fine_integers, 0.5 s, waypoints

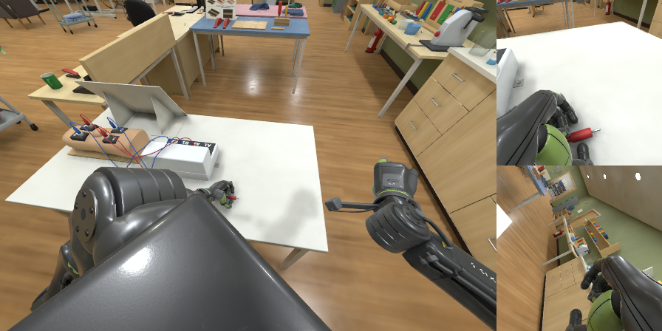R 508 -24 251, 61 -17 -78, 75 46 48, 18, tips 17 24 107, 17 70 107, 6 44 74, -10 41 65, -21 39 60. L 267 338 -3, 33 -41 -85, -77 -64 0, 18, tips 17 -24 106, 17 -70 107, 6 -43 74, -10 -40 66, -21 -39 60. Base. Head 45 52. Camera 73 54 651, 44 44 -79, 71 -71 0
50826,-2413,25138,13420,20826,2533,1830,1665,2360,10674,1688,7009,10740,620,4370,7429,-962,4065,6538,-2105,3904,5953,26735,33782,-311,25484,-11970,7226,1804,1730,-2367,10628,1693,-7001,10739,602,-4340,7428,-989,-4007,6628,-2102,-3867,5966,0,0,0,7867,9065

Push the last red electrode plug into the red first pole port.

50859,-2389,25128,13421,20833,2518,1856,1680,2322,10695,1661,6992,10730,622,4366,7368,-965,4067,6553,-2159,3903,5959,26450,33520,-312,25482,-11950,7178,863,1732,-2872,10633,1772,-6155,10738,627,-4325,7411,-996,-4009,6587,-2069,-3860,5972,5,-10,-2,7847,9067
